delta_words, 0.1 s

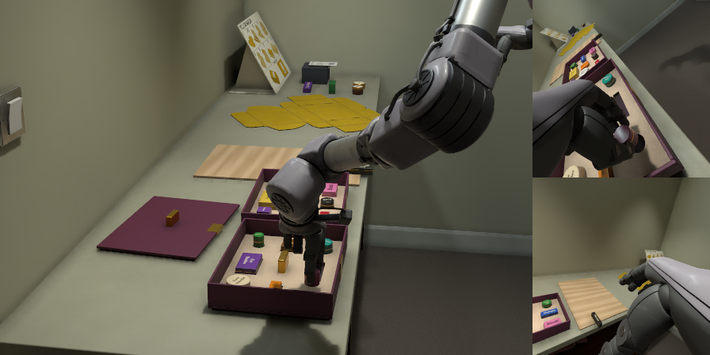R 482 342 1733, -56 82 6, -43 -36 83, 96, tips 15 -12 123, 26 105 124, 5 106 125, -16 106 122, -40 102 103. L 81 609 1218, 1 100 -1, -19 0 -98, 20, tips 15 -29 124, 22 -65 125, 5 -64 125, -12 -42 56, -28 -40 51. Base. Camera 676, 0 33 94, 100 0 0

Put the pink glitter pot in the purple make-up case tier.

R right 0 L down 15 away 1 ccw 1 close 14t502489497i499508498m500504499r500500500l500501500
